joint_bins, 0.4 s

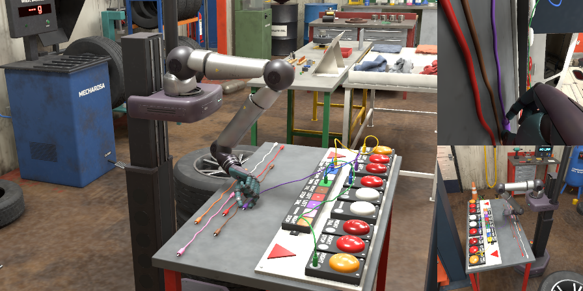R joints 4 93 0 124 32 -96 -36, 341 -152 11, 13 -76 -64, 99 5 14, 6, tips 12 33 123, 15 65 125, 6 43 73, -10 40 65, -21 39 59. Torso joints 879. Base. Camera 876 -1640 764, -37 87 -33, 92 38 -2

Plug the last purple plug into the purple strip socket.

128 130 128 126 128 128 128 6 128 134 128 129 122 128 128 128 129 128 128 128 128 128 128 128 128 128 128
